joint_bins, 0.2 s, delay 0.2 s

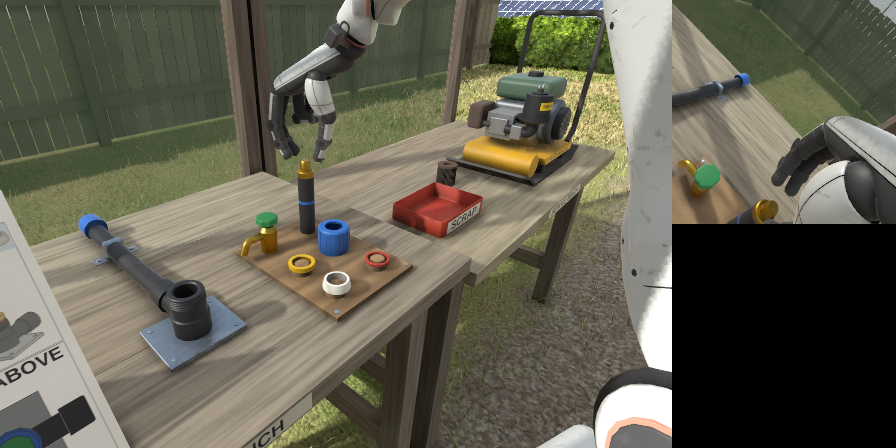R joints 10 23 82 16 60 -76, 730 -4 187, 0 -1 -100, 82 57 -1, 41, tips 22 35 177, 34 97 178, 9 97 178, -14 58 94, -31 56 85. Torso joints 398. Base. Camera 41 266 427, 79 -39 -48, -44 -90 0

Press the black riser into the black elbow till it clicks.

128 133 136 139 115 121 76 128 128 128 128 128 128 128 128 128 128 128 128 128 128 128 128 128 128 128
